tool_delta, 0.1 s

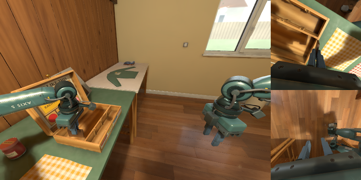R 288 334 248, -1 100 -1, 3 -1 -100, 36. L -276 376 314, -11 99 -1, 0 -1 -100, 5. Base. Camera 508, 0 46 89, 100 0 0

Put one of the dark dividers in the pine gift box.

R500500500 L543465497501499513496 B500500500
